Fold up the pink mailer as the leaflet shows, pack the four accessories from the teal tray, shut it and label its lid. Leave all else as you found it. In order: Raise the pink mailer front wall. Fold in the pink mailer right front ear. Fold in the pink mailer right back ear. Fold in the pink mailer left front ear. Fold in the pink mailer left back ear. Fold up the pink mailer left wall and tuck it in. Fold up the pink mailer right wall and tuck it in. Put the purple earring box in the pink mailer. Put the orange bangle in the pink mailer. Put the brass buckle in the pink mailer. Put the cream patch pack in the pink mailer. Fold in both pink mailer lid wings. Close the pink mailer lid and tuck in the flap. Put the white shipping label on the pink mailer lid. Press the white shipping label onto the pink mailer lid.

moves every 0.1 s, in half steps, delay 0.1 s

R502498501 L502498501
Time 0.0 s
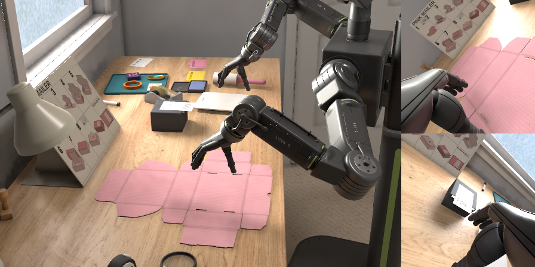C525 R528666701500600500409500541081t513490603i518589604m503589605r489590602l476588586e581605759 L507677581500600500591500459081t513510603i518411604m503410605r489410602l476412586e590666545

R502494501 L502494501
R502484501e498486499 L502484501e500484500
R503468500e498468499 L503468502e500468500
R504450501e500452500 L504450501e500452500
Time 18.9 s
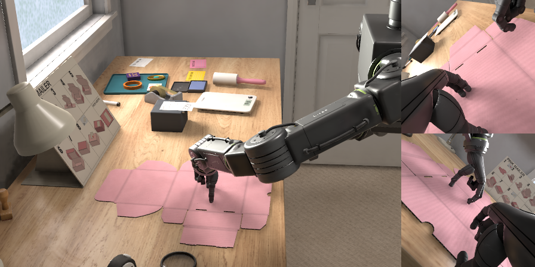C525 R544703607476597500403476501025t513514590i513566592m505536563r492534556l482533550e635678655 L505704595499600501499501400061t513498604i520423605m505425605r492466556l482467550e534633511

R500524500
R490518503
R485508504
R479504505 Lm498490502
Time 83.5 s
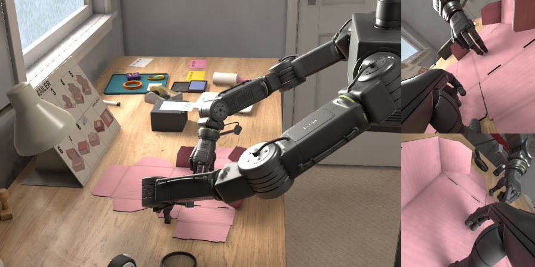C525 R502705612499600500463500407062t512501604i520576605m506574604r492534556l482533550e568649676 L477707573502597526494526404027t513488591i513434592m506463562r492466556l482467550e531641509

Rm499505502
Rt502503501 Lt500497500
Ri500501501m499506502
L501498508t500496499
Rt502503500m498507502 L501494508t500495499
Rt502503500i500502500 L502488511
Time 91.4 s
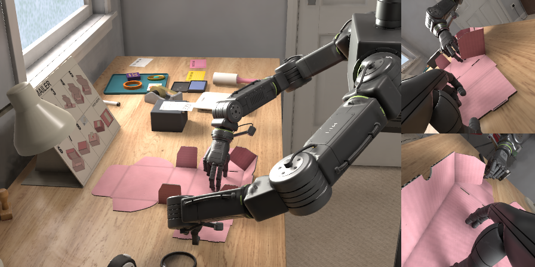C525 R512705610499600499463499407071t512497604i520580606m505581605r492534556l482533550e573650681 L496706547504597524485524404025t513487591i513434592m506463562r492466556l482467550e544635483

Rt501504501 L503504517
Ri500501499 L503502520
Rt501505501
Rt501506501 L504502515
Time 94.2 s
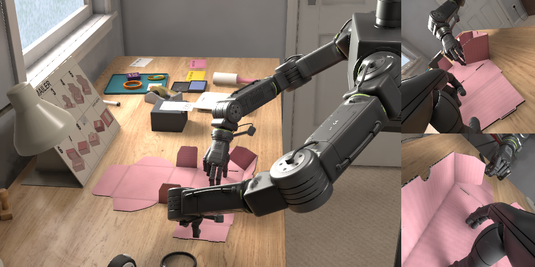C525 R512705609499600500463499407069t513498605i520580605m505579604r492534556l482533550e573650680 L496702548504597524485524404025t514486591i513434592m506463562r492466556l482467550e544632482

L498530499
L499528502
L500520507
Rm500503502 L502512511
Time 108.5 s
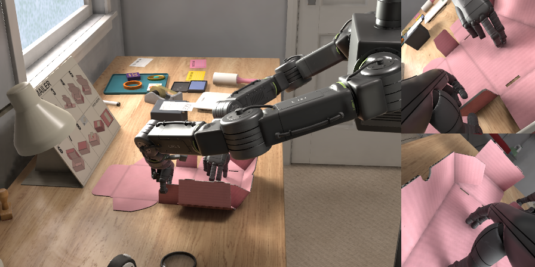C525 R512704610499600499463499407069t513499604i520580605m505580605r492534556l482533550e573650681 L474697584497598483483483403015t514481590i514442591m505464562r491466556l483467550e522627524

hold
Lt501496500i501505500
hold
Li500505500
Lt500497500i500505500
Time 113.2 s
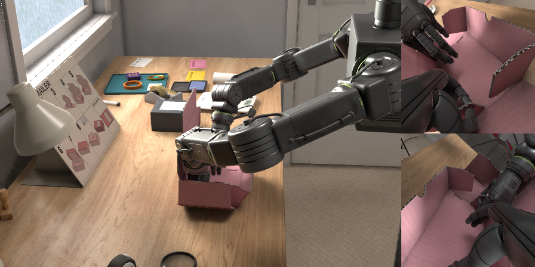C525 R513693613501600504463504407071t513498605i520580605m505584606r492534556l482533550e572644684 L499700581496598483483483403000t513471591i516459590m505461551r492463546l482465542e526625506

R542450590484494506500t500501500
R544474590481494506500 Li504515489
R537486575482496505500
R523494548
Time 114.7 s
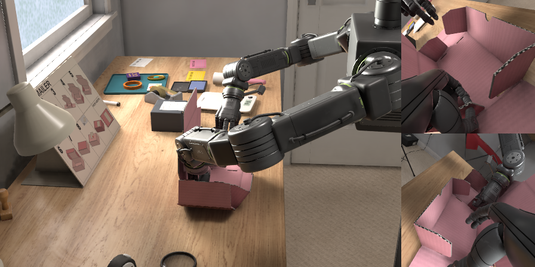C525 R521681631498600493466493406069t513499605i520580605m505580605r492534556l482533550e588636700 L499700581496598483483482403000t514471591i517459591m505461552r492463546l482465542e526625506

Rt544539490i501524490m499522498r499505526l500499512
R501500498t543559473i502531482m499534491r496539544l494518534
Rt516566462i502526481m498537482r495583523l485554531
Rt492551467m499525483r496576501l482568506
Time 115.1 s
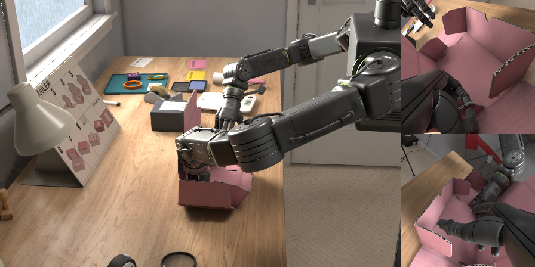C525 R521681631498600493466493406051t563546589i522609592m505610601r492554596l481540577e588636700 L499700581496598483483482403000t514471591i517459591m505461552r492463546l482465542e526625506

Ri500507493r495543485l488547490
Rt489512492m500504495l497518489
Rt494505497m500502498r499507493l501506495
R506508499493498503500t496503498l501505496
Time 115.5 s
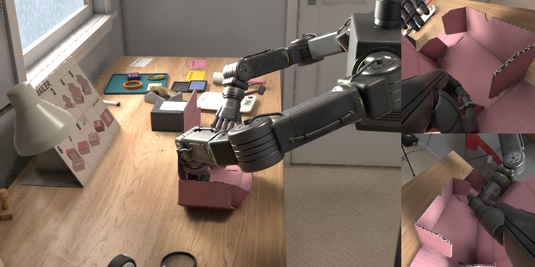C525 R521681631498600493466493406026t550585563i522620582m504628586r486616587l465599576e588636700 L499700581496598483483482403000t514471591i517459591m505461552r492463546l482465542e526625506

R510526500480494508500t497501500
R515542503466492513500 Lt505478483i503514490
R515554506460492516500l500501498
R517558507456492518500
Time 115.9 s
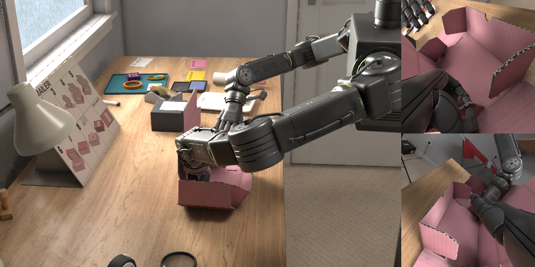C525 R523686631494598481470480407025t547587562i522620582m504629585r486621582l466603572e591639700 L499700581496598483483482403000t514471591i517459591m505461552r492463546l482465542e526625506

R518560505456492518500
R517556504460494516500l500501499
R513552502470496511500
R506546502481498506500
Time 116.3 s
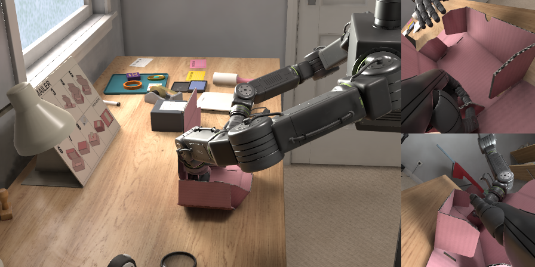C525 R525695631486589457477455414025t547587562i522620582m504629586r486621582l466603572e600647698 L499700581497598483483482403000t514471591i516459591m505461552r492463546l482465542e526625506

R504540498490498500500l500501498
R498530499495500497500
R490518500 Li503513491
R482508502l500501499
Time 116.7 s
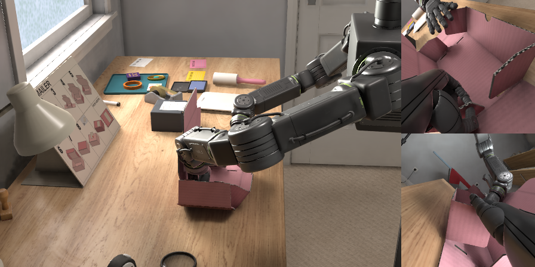C525 R526701631486586451478449417025t547587562i522620582m504629586r486621582l467603572e601653694 L499700581497598483483482403000t514471591i516459591m505461552r492463546l482465542e526625506

R476504503t502500500
R476504503
R474504502t499500501l500501498
R474506502
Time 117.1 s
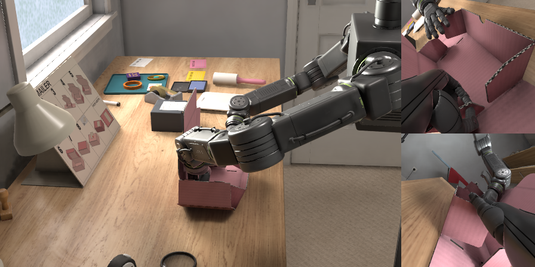C525 R522702632487586451478449417025t549587562i522620582m504629586r486621582l467604571e598654692 L499700581497598483483482403000t514471591i516459591m505461552r492463546l482465542e526625506

R476508500501500498500
R476510500l499501499
R478512497501500496500l499501499e470500486
R482512497500500490500
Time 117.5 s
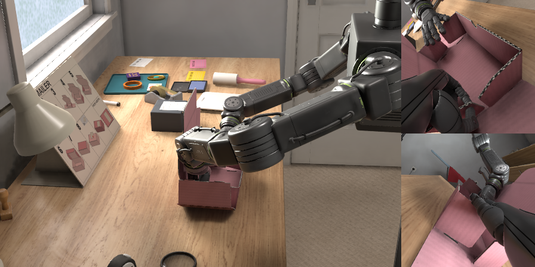C525 R518703632488586451477449417024t546588562i522620582m504629586r486621582l467603572e594655690 L499700581497598483483482403000t514471591i516459591m505461552r492463546l482465542e526625506

R489512495499500484500t500499502l500501498
R496512495498500479500
R502512494496500478500
R503512495498500479500l500500499 Lt506478482i503513492
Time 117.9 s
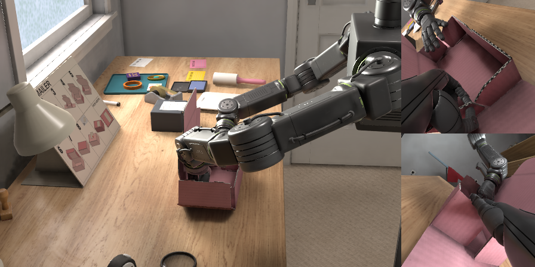C525 R516704632496586449473450418025t546588562i522620582m504629586r486621582l467603572e590655688 L499700581497598483483482403000t514471591i516459591m505461552r492463546l482465542e526625506

R505514493498500479500
R503516495498500482500t500500501
Rl498499501
Rt501500500l497499500
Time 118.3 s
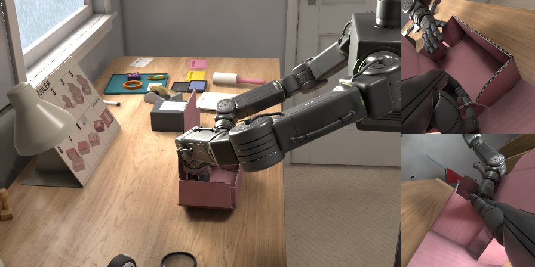C525 R517704631502585448469451418026t547587564i522620582m504629586r486621582l469605570e588655687 L499700581497598483483483403000t515471591i516459591m505461552r492463546l482465542e526625506

Rt499501500l497498501
Rt501500500
Rt499500500l496497502
Rt501500500l496497502 Lt504480485i502511493
Rl496496503 Lt504482490i501507500m500502504
Rt499501500l496496502 Lt503497505i498489512m499503518r499501501l500500501
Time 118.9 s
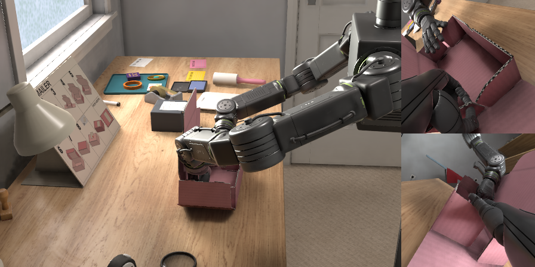C525 R517704631502586448469451418025t548587563i522620582m504629586r486621582l467605569e588655687 L499700581497598483483483403000t514471591i516459591m505461552r492463546l482465542e526625506

Rt500500499l496497501 Lt500517514i500468516m499488542r500503503l501501502
Rl496498500 Lt496533513i503457510m499460548r500502507l501502504
R502514497500500490500t497501501l497498501 Lt498533506i503470502m500447540r500501505l501503504
Rt498500501l498497503 Lt499521499i504483497m500451536r500500503l500501505
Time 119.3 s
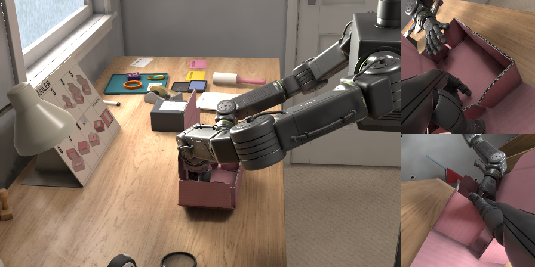C525 R517705631503585448468451418025t548587561i522620582m504629586r486621582l464604569e588655687 L499698581496598483484483403038t513494606i517422607m505465571r492466551l482467545e526624506

Rt495501502l499497503 Lt500512498i503492498m501450522r500500502
Rl500497504
Lm501493499r500500503l500500501
R502512497t499499501 Lr500501503
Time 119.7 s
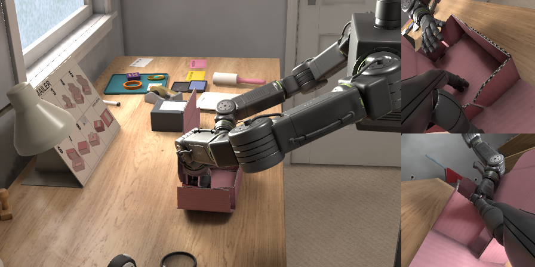C525 R517705631503586448468452418024t544588562i522620582m504629586r486621582l465604569e588655687 L499701581497598483483482403081t512510603i520411604m505410605r492465554l482467549e526625506

Rl499497504
Rt503497501 Lr500501500
Rt502498501l500497505
Rt503498501
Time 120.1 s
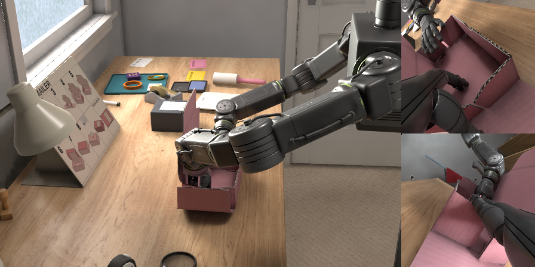C525 R516705631503585448468452419025t544588562i522620582m504629586r486621582l466603570e588655687 L499701581497598483483483403081t512511603i520411604m506410605r492466556l482467550e526625506

hold
R504516498t504498501
Rt502499501l499496505 Lr500499500
Rt503499501
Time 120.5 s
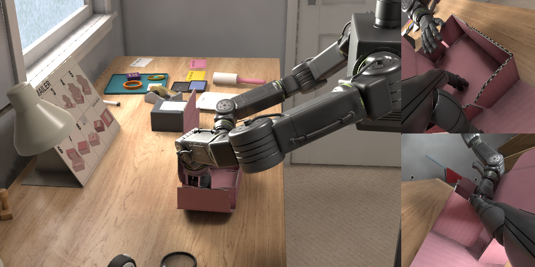C525 R516704631503585448468452418026t546587562i522620582m504629586r486621582l467604570e588655687 L499701580497598483483483403081t512511603i520411604m506410605r492467555l482467550e526625506

Rt501500501l498495505
Rl498496504
Rt501500501l498496504
Rt500500501l498496504 Lr500501500
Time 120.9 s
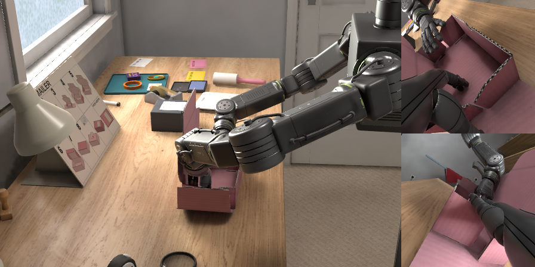C525 R516704631503586448468452418025t547587562i522620582m504629586r486621582l467603571e588655687 L499701580497598483483483403081t512511603i520411604m506410605r492466556l482467550e526625506

hold
hold
Rt501499501l498496504 L501476498500498500500t500497501i500505501m500504500
Rt500499501 L501448498503496500500t500492501i500511501m500509500
L505414496503494500500t500489501i500514500m500513500
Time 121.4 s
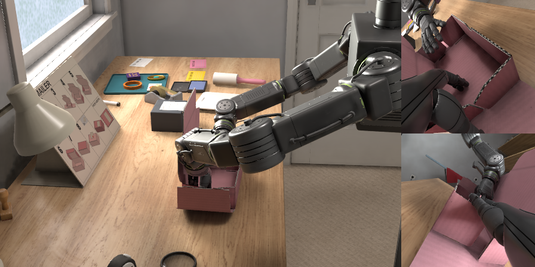C525 R516704631503586448468452418025t547587563i522620582m504629586r486621582l467602572e588655687 L499700580497598483484483403081t512510603i520412605m506411605r492467556l482467550e526625506

Rt499500501 L506390495503490500500t500488500i500512500m500513500e503442465
Rl499497504 L507378493503490500500t500489500i500505500m500507500e506434460
L506378487506488499500t500495500i500503500m500505500e510442461
L505400472514488498500t500495500i500503500e526458442
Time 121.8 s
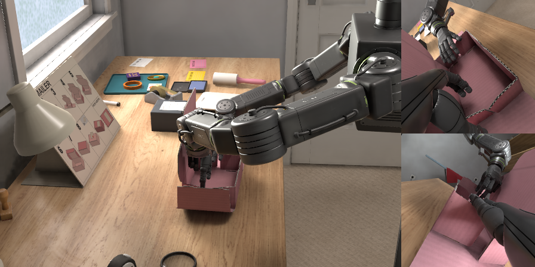C525 R516704631503586448468452418025t547587563i522620582m504629586r486621582l466603572e588655687 L500684580498599485488484402057t512496604i520427605m505426605r492467556l482467550e527616500

Rt501500500l498497503 L502428452524488497500t501488500i499508500m500506500r500499498l501500499
Rl498497504 L499462428533488499500t500498500i500502500m500501500r500499500l501500500
L498484413540488499500t500502500i500498500
Rt499500500l499497504 L497500403543486498500m500499500r500500501l500500501
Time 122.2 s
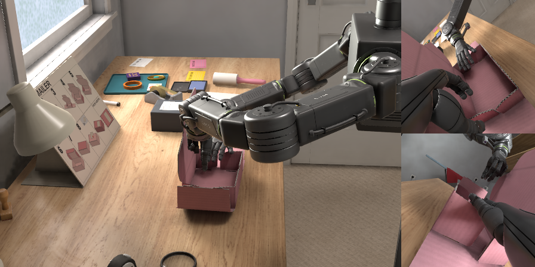C525 R516704631503586448469452418025t548587563i522620582m504629586r486621582l466604570e588655687 L501670573499600496495496400043t513487605i520433605m505430605r492466555l482467549e533612489

Rl499495505 L496508402546486498500t500503500
L496518409546488498500
Rl499496504 L493530419546490498500
Rt499500500 L493542434546494501500
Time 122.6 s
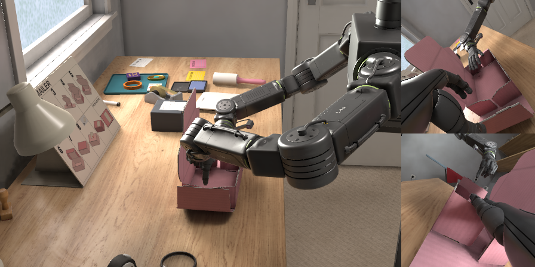C525 R516704631503586449468452418025t547587562i522620582m504629586r486621582l466603572e588655687 L500670559499598521502521402050t513492605i520429605m505429605r492466556l482467550e547616474

Rt501500501 L491552447548498502500
L492562460548500502500
L491570471548502502500e513576516
Rt500500501 L493572485545502502500e510586527
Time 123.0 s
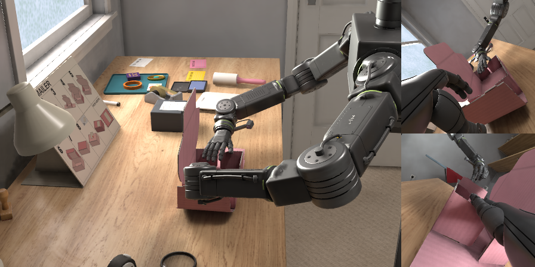C525 R516704631503586448468452418025t547587562i522620582m504629586r486621582l466603572e588655687 L499678549499588547504547412050t513492605i520429605m505429605r492466556l482467550e554623470

L497570500542502503500e508592537
Rt499500501 L505560528534500504500e507588542
Rt500500501 L511550554525500503500e511584544
L514536574519498501500e512576542
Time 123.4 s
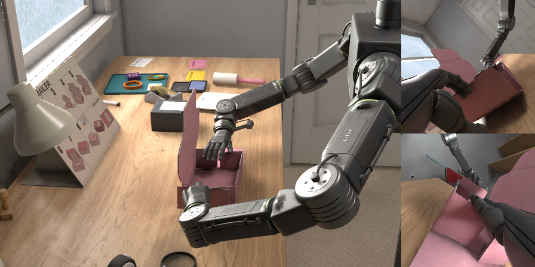C525 R516704631503586449468452418025t547587562i522620582m504629586r486621582l466603572e588655687 L498688549499574567502567426050t513492605i520429605m505429605r492466556l482467550e555638476

L517524580514500500500e514568542
Rt499500501 L515512576e512556538
L514504571504502501500e509544533
L511494564497504500500e503528524
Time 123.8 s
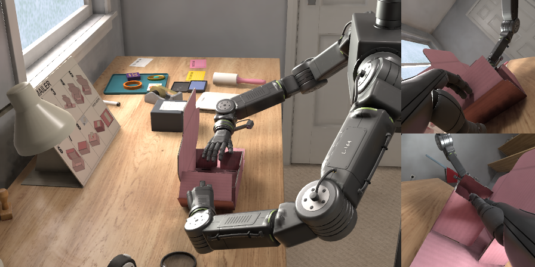C525 R516704631503586449468452418025t547587562i522620582m504629586r486621582l466603572e587655687 L501693561499567574501574433051t513492605i520428605m505429605r492466556l482467550e557650483

Rt500499500 L510484559488506499500e494512515
Rt501499500 L509478557476508500500m500501501
Rt500499500 L509474557466510500500i500501500
Rt502499501 L508478555457510502500i500501500
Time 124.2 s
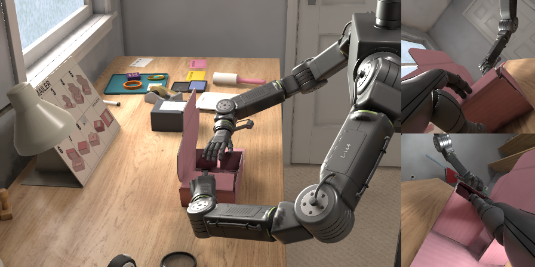C525 R516704631503586448468452418025t546587562i522620582m504629586r486621582l466603572e587655687 L503691571501571570499570429051t513492605i520429605m505428605r492466556l482467550e557652486

Rt504499501l499497503 L509484550454510502500
Rt503499501 L509490546454510502500
Rt498500501 L507496542456510503500
Rt499500501l499497504 L507502535455510505500
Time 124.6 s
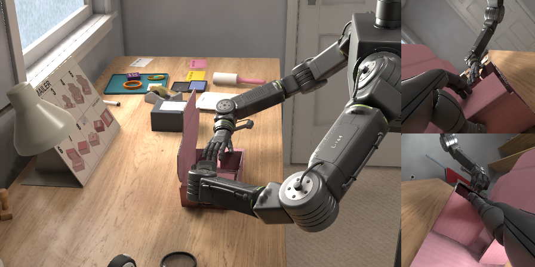C525 R516704631503586448468452418026t549586562i522620582m504629586r486621582l467603572e587655687 L504689579504586551494551414052t512493605i520429605m505429606r492466556l482467550e548645487

Rt498500501 L506508529454510507500i500501500m500502500e444454531
Rt498500501l499497504 L506514523452508505500t501490500i500504500m500504499r500500499l500500499
Rl498497503 L503520520452508505500t501482500i500507500m500507499r500500497l500500498
Rl498497504 L503524517452504505500t502473497i499510499m500510498
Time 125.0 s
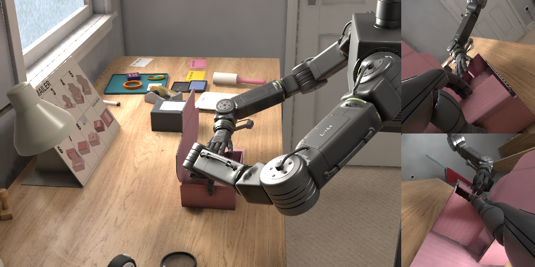C525 R516704631503586449468452418025t547587563i522620582m504629586r486621582l467604571e587655687 L505690583503596526488527404055t512498604i520431605m505430605r492466555l482467550e539638491

L502526514454502507500t502478498i499507499m500507499l501500498
L502520511468500504500t501485498r500500498l501499498
Lt500491499i500499500m500500501r500500498
Rt499500500l499497503 Lt500494500i501497501m500497501r500500498l500500498
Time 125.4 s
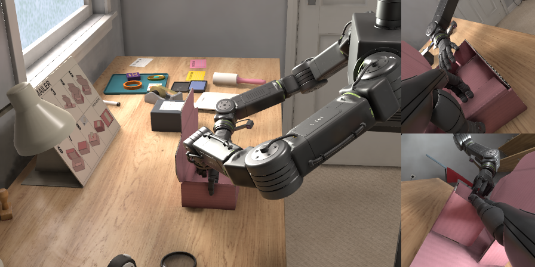C525 R516704631503586449468452418025t546587563i522620582m504629586r486621582l466604571e587654687 L505693584500600501486501401039t513490604i519439604m505438604r492466552l483467547e533633498

Lt500495500i501496501m500496501r500500498l500500498
Rt499501500 Lt500496500i501497500
Rt501500500l500496504 L500504503500502500500t500497500i500498500r499499500l500499500
Lt500497500i500498500m500499500l500500501
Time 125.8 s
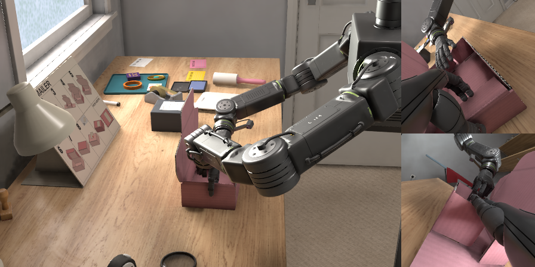C525 R516704631503586449468452418025t545588562i522620582m504629586r486621582l466604571e588655687 L506694584500600498486498401045t512492604i520435605m505434605r492466550l482467545e532633499

Lt500497500m500499500r500500502l500500502
Lt500497500r500500502
Lt500489500i500503500m500503500l500500502
Rt500500501l499497504 Lt501476497i499510499m500510498l501500500
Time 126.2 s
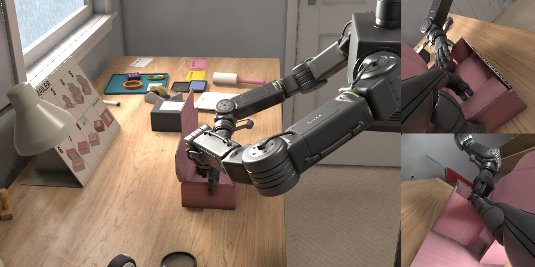C525 R516704631503586448468452418025t546588562i522620582m504629586r486621582l467603572e588655687 L506694584500600498485498401047t512493604i520434605m505433605r492466552l482466547e532633499

Lt503463491i499516497m499516496r500500498l500500498
Rt500500501l499496505 Lt503462489i499514497m499515496
Rl499496504 L500502503t503463487i499515496m500514496r500500498
Rl499497503 L500502497501500498500i498515495m500513496r500500498l500499498
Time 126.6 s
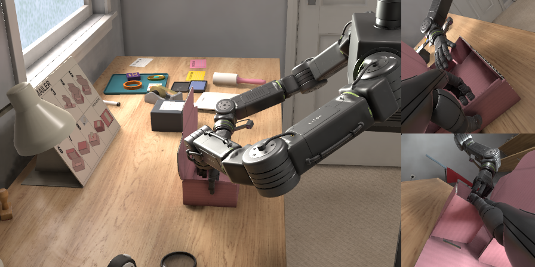C525 R516704631503586449468452418025t547587562i522620582m504629586r486621582l467603572e587655687 L506695584500600498485498401019t514477603i519446603m505445602r492466551l482466546e533633499

Rt501499500l499497503 L500502493506500499500t501473488m500513495
Rt500499500 L498502489508500499500t501471487i498515495m499515494r500499498
Rl499497503 L497500483514500498500t501471487i499516495m499516494l500499499
Rt502499500 L497500480518500498500i499517494m499517493
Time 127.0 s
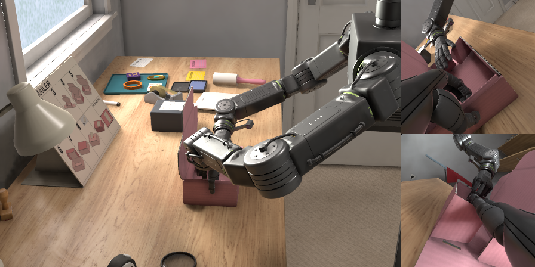C525 R516704631503586448468452418025t546587562i522620582m504629586r486621582l466603572e588654687 L506695583500600501485501401014t513473603i518448604m505446604r492465548l482465544e534634497

Rt504499500 L496500478525500496500t502474488i498518493m500518492r500499499
Rt501500501l499498502 L496502475533500494500
Rt503499501 L496502478533500494500
Rt499500501 Lt502477489i499520492m499518490
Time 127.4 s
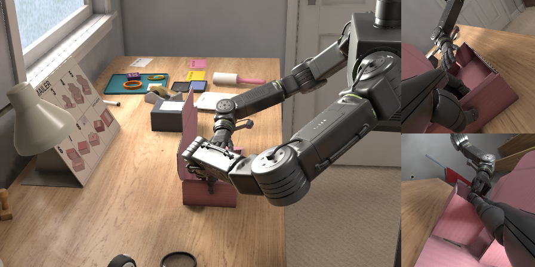C525 R516704632503586448468452418025t548587562i522620582m504629586r486621582l466602572e588654687 L505695581502599512485512402012t513470602i518446605m505446605r492464547l481465543e537637493

Rt498500501 L498500489
hold
Rt498500501
hold
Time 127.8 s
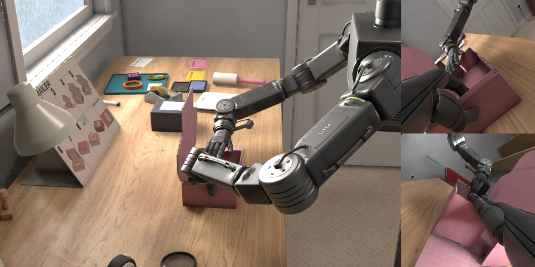C525 R516704631503586448468452418025t547587562i522620582m504629586r486621582l466603572e588654687 L505695580504597524486524404010t513470602i519447605m509447605r492464547l481465543e540639491

L499502494t501479491i499515494m495515492
Rt499500501l500498503 L500508493503500500500t500483493i500513495m496513493
L499516492506500499500t500486495i499514495m497514493
Rl500498503 L497522493t500489496m499514493
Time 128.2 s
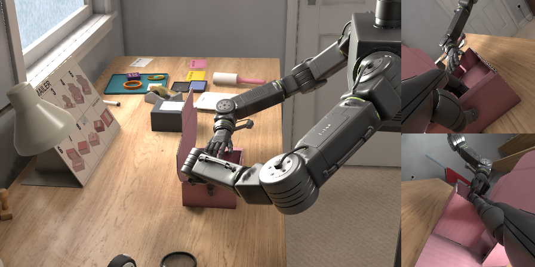C525 R516704631503586448468452418025t546587562i522620582m504629586r486621582l466603571e587654687 L505695580504597524486524404011t512470602i519447605m505447605r492464547l481465543e540639491

Rt499499501l499498502 L499526494497500500500t500490497i498513495m499513494e497504505
Rl499497503 L500530497482500502500t503486495i499510496m499509496e485490511
L500530500469500503500t502487495e475482519
Rt502498502 L500528500t502488496i499509497m499508497e477484518
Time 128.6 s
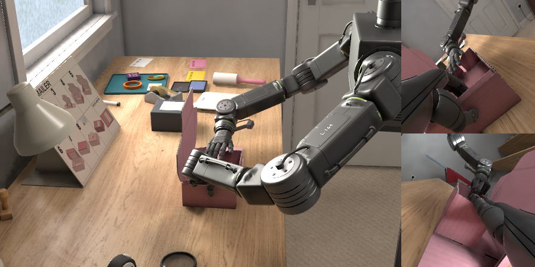C525 R517705631504586448468452418024t544588561i522620582m504629586r486621582l466601575e587655687 L505695580502597524485524404011t513470602i519447605m506447605r492463546l481465543e540639491

Rt503498502l500501498 L500524497487500498500e490496510
Rl500502497 L499518494509500494500e510514497
Rt503498502l501503496 L500512490526500491500t501489496i499507498e524528487
Rt502497503 L498514489529500491500
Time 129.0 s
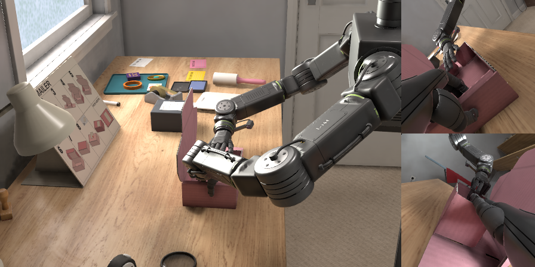C525 R517705631505585448467452419024t546588561i522620582m504629586r486621582l466599577e587655686 L505695580501599515485515402009t513470602i519448604m505448604r492464546l481465543e538636492

Rt502497503l500503495 L499520492
Rt502497503l500503495 L499524494501498496500
Rt499499503l499503495 L500528500481498499500
Rt502498503l499503495 L500530503467498501500
